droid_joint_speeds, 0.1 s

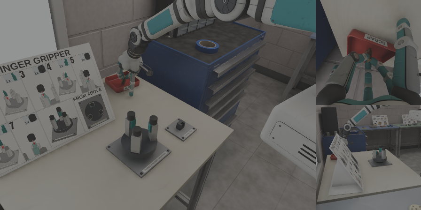R joints -6 86 41 0 29 -55, 862 92 54, 41 5 -91, 43 87 24, 6, tips 0 -10 146, 97 -32 142, 7 9 146, -7 9 147, -89 -29 145. Torso joints 841. Base. Camera 45 566 616, 61 -52 -60, -59 -80 9

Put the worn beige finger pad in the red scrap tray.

[0.00, 0.01, -0.01, 0.00, 0.01, 0.00, 0.97, 0.000, -0.030, 0.011, 0.000, 0.000, 0.000, 0.019, 0.021, 0.011, -0.010, 0.031, 0.010, 0.000, 0.000, 0.000, 0.000, 0.000, 0.000, 0.00]
